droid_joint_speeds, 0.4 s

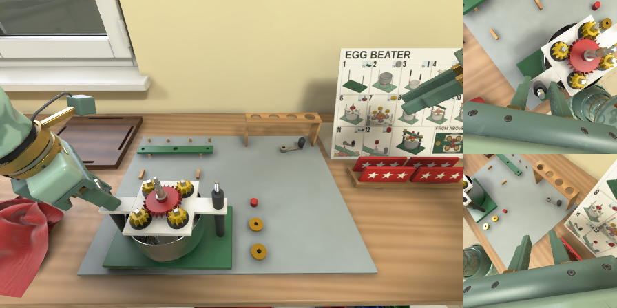R joints 135 70 -106 96 -81 86 120, 540 -319 1092, 30 53 -79, 87 -50 0, 32. L joints 101 67 -74 136 123 -99 53, 418 211 983, 23 -25 -94, -72 -69 1, 32. Torso joints 239. Base. Head 0 42. Camera 193 0 1280, 74 0 -67, 0 -100 0

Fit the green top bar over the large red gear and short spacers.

[0.00, 0.00, 0.00, 0.00, 0.00, 0.00, 0.00, 0.71, 0.20, -0.04, 0.05, -0.06, 0.26, -0.15, 0.07, 0.54, 0.000, 0.000, 0.000, 0.000, 0.00, 0.00]
